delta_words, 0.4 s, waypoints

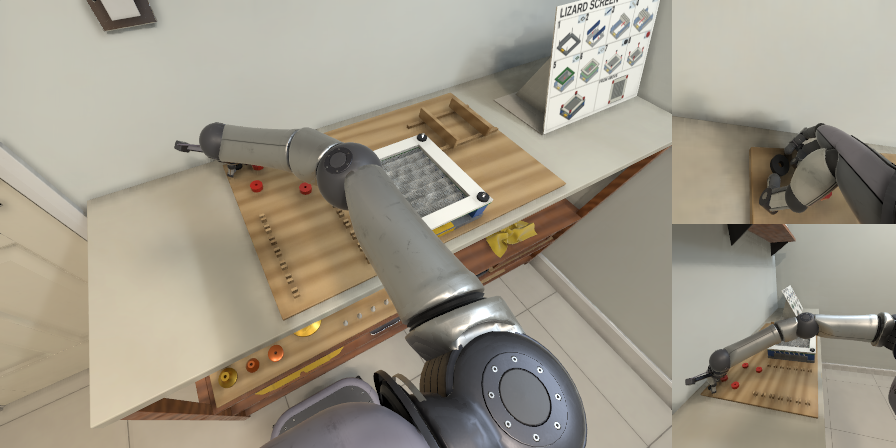R -252 527 538, -25 97 5, 23 1 97, 20, tips 14 17 91, 14 62 91, 5 37 62, -8 34 55. Base. Head -27 56. Camera 1415, 0 83 56, 100 0 0

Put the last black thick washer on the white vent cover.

R down 3 tipaway 0 close 6t500504500i501495500m500500500r500500499 B500500500
